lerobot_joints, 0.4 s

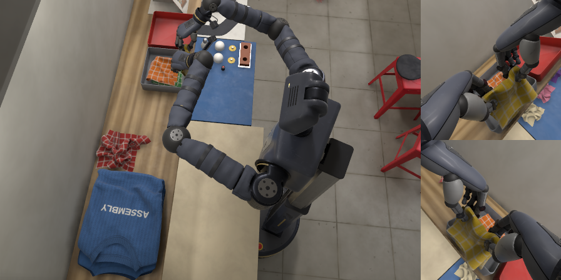R joints 69 50 -46 86 94 -77 -10, 596 -240 555, -8 21 -97, 74 67 9, 0, tips 18 45 121, 20 60 125, 4 58 124, -12 52 121, -28 57 109. L joints 97 -1 -87 83 56 -78 89, 569 -165 554, 8 -21 -97, -100 4 -9, 0, tips 17 -46 121, 21 -61 125, 4 -59 124, -12 -56 121, -28 -58 109. Torso joints 931. Base. Camera 108 573 1784, 16 -36 -92, -90 -44 1
{"right_j1.pos": 68.9, "right_j2.pos": 50.5, "right_j3.pos": -46.1, "right_j4.pos": 85.9, "right_j5.pos": 93.7, "right_j6.pos": -76.7, "right_j7.pos": -9.8, "right_grip.pos": 0, "right_thumb_x.pos": 17.7, "right_thumb_y.pos": 44.5, "right_thumb_z.pos": 121.1, "right_index_x.pos": 20.1, "right_index_y.pos": 59.6, "right_index_z.pos": 124.8, "right_middle_x.pos": 4.2, "right_middle_y.pos": 57.7, "right_middle_z.pos": 124.4, "right_ring_x.pos": -12.4, "right_ring_y.pos": 51.9, "right_ring_z.pos": 121.0, "right_little_x.pos": -28.0, "right_little_y.pos": 56.5, "right_little_z.pos": 109.4, "left_j1.pos": 96.8, "left_j2.pos": -0.9, "left_j3.pos": -87.2, "left_j4.pos": 82.6, "left_j5.pos": 55.8, "left_j6.pos": -77.6, "left_j7.pos": 88.6, "left_grip.pos": 0, "left_thumb_x.pos": 17.0, "left_thumb_y.pos": -46.2, "left_thumb_z.pos": 121.3, "left_index_x.pos": 21.0, "left_index_y.pos": -61.0, "left_index_z.pos": 125.2, "left_middle_x.pos": 4.2, "left_middle_y.pos": -59.3, "left_middle_z.pos": 124.4, "left_ring_x.pos": -12.0, "left_ring_y.pos": -55.6, "left_ring_z.pos": 121.4, "left_little_x.pos": -28.0, "left_little_y.pos": -57.7, "left_little_z.pos": 109.3, "t1.pos": 931.1, "forward.pos": 0.0, "left.pos": 0.0, "turn_left.pos": 0.0}

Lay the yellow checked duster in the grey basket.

{"right_j1.pos": 70.5, "right_j2.pos": 45.3, "right_j3.pos": -47.6, "right_j4.pos": 78.6, "right_j5.pos": 91.5, "right_j6.pos": -76.7, "right_j7.pos": -12.6, "right_grip.pos": 0, "right_thumb_x.pos": 16.7, "right_thumb_y.pos": 54.5, "right_thumb_z.pos": 116.9, "right_index_x.pos": 19.9, "right_index_y.pos": 48.7, "right_index_z.pos": 120.9, "right_middle_x.pos": 4.4, "right_middle_y.pos": 53.9, "right_middle_z.pos": 122.6, "right_ring_x.pos": -12.4, "right_ring_y.pos": 51.7, "right_ring_z.pos": 121.0, "right_little_x.pos": -28.0, "right_little_y.pos": 56.5, "right_little_z.pos": 109.4, "left_j1.pos": 94.9, "left_j2.pos": 0.1, "left_j3.pos": -87.6, "left_j4.pos": 78.5, "left_j5.pos": 55.1, "left_j6.pos": -74.1, "left_j7.pos": 84.6, "left_grip.pos": 0, "left_thumb_x.pos": 16.9, "left_thumb_y.pos": -56.6, "left_thumb_z.pos": 116.9, "left_index_x.pos": 20.0, "left_index_y.pos": -50.6, "left_index_z.pos": 121.7, "left_middle_x.pos": 4.4, "left_middle_y.pos": -54.8, "left_middle_z.pos": 122.4, "left_ring_x.pos": -12.1, "left_ring_y.pos": -55.6, "left_ring_z.pos": 121.4, "left_little_x.pos": -28.0, "left_little_y.pos": -57.7, "left_little_z.pos": 109.3, "t1.pos": 931.2, "forward.pos": 0.1, "left.pos": 0.0, "turn_left.pos": 0.0}
